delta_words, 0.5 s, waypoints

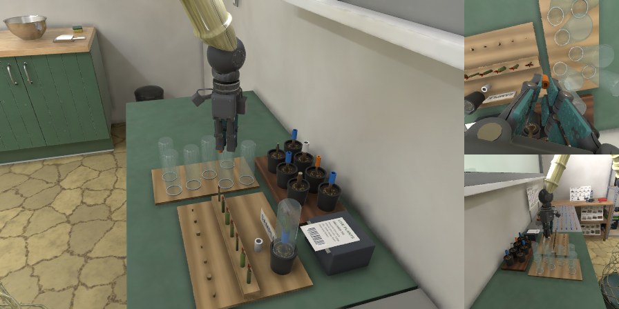R -10 441 724, 0 100 1, 22 -1 98, 12. Base. Camera 644, 1 55 83, 100 -1 0

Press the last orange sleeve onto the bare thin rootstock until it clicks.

R right 152 down 13 away 111 cw 24 close 12 B500500500
